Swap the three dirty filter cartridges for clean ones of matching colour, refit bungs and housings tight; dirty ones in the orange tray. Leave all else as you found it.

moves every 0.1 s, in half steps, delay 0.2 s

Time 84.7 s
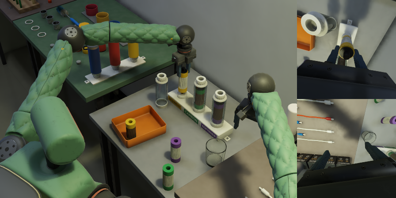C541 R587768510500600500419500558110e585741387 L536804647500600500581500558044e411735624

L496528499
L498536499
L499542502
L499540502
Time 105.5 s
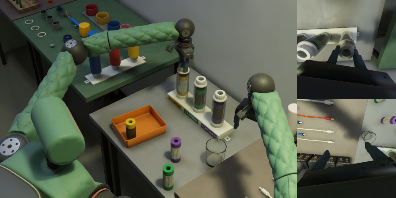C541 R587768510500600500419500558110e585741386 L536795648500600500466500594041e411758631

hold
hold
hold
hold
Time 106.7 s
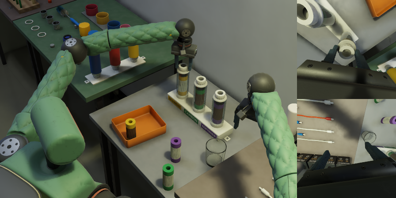C541 R587768510500600500419500558110e585741387 L536795648500600500403500525054e411755631

L498496499500388500500
L496496499500384500500
L496498499500386500500
L496498499501384498500e515488492
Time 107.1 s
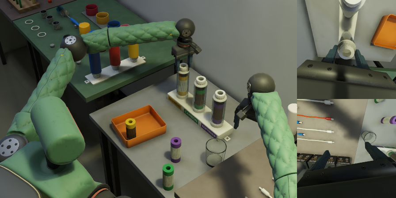C541 R587768510500600500419500558110e585741387 L536795648500600500411500454054e410752630

L498496499501388498500
L496494499500386500500
L496496499500384500500
L496498501500386500500e517488490
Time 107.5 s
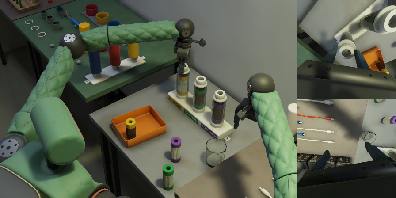C541 R587768510500600500419500558110e585741387 L536795648500600500485500401054e410748629

L498496499500386500500
L496496499500386500500
L497496497500384500500
L496496499500386500500e518484488
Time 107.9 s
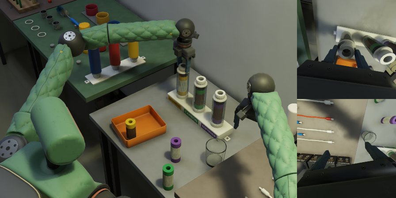C541 R587768510500600500419500558110e585741387 L536795648500600500563500423054e410744627

L498498499500384500500
L498496499500386500500
L496498499500386500500
L496496499500384500500e521482485
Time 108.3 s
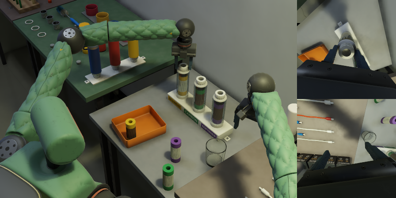C541 R587768510500600500419500558110e585741387 L536795648500600500600500495054e410739625

L496496499500386500500
L496494499500388500500
L496498499500414500500
L498496501500452500476
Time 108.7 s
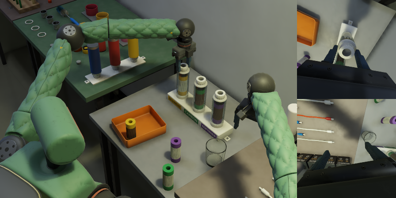C541 R587768510500600500419500558110e585741387 L536795647500600500570500571054e411733623

L498498499500482500500
L498498499500494500500
L496498499501498498500
hold
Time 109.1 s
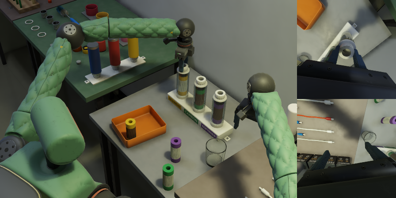C541 R587768510500600500419500558110e585741387 L536795648500600500543500590041e411731621

hold
L496498499500500500500
hold
hold
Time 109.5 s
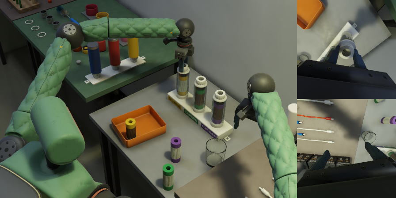C541 R587768510500600500419500558110e585741387 L536795648500600500543500590041e411731621

L496498499500520500500
L496498499500550500500
L496498499500570500500
L496498499500576500500
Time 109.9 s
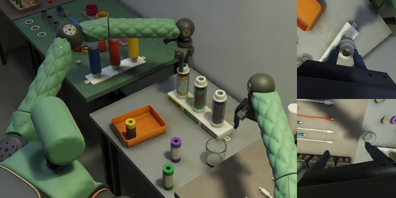C541 R587768510500600500419500558110e585741387 L536795648500600500552500586041e411731622

L496498499500576500500e517526505
L496498499501578498500
L496498499501572498500
L496498499501562498500
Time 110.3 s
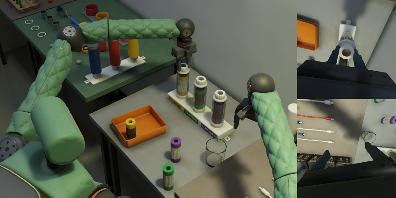C541 R587768510500600500419500558110e585741387 L536795648500600500589500546041e410735623

L496498499501556498500
L498498499501556498500
L498498499501554498500
L496498499501554498500
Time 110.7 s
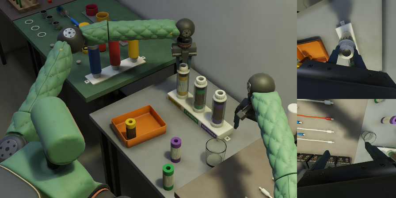C541 R587768510500600500419500558110e585741387 L536795648500600500600500501041e410738625

L496498499501554498500
L498498499500554500500
L499498498500554500500e519516499
L497498497501556498500
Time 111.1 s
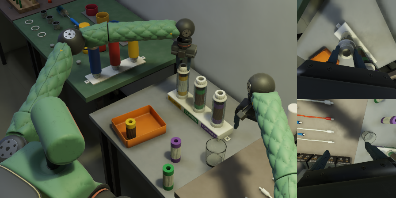C541 R587768510500600500419500558110e585741387 L536795648500600500592500462041e410741626

L496498499500556500500
L496498499498556499500
L496498499498554499500
L499498498498554499500
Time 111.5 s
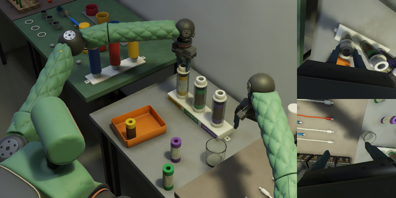C541 R587768510500600500419500558110e585741387 L536795648500600500573500432041e410743627

L499498498498546499500
L496496499500484500500
hold
hold
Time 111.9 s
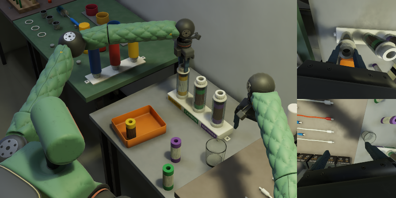C541 R587768510500600500419500558110e585741387 L536795648500600500544500410041e410745628

hold
hold
L496498499500520500500
L496498499500538500500
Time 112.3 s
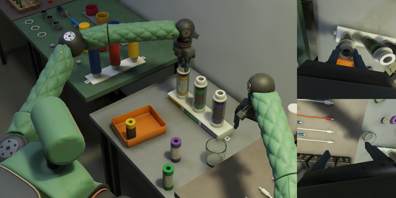C541 R587768510500600500419500558110e585741387 L536795648500600500556500417041e410745628

L496496499500536500500
L496496499500526500500
hold
hold
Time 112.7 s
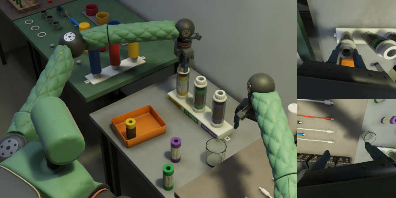C541 R587768510500600500419500558110e585741387 L536795648500600500539500408041e410746628

L496496499500502500500
hold
hold
hold
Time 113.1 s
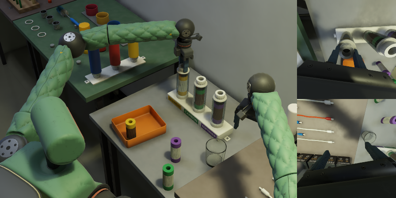C541 R587768510500600500419500558110e585741386 L536795648500600500534500406041e410746628

hold
hold
hold
hold
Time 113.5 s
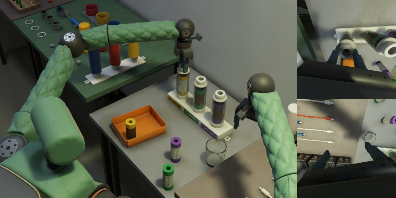C541 R587768510500600500419500558110e585741386 L536795648500600500534500406041e410746628

L496496499500502500500
L496496499500506500500
L496496499500512500500
L496496499500518500500
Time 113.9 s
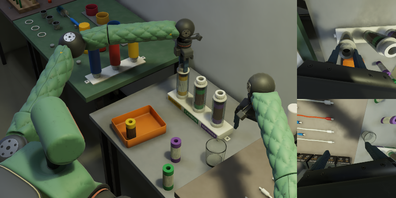C541 R587768510500600500419500558110e585741386 L536795648500600500533500406041e410746628

L496496499500516500500
hold
hold
L496496499500510500520
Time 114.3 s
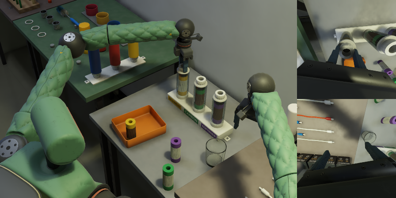C541 R587768510500600500419500558110e585741387 L536795648500600500530500404041e410746628

hold
hold
hold
L496496499
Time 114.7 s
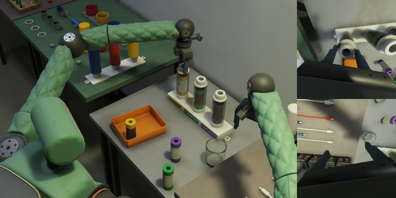C541 R587768510500600500419500558110e585741387 L536795648500600500528500404060e410746628

L498490499
L498484499500504500500
L497476497500510500500
L497470497500522500500
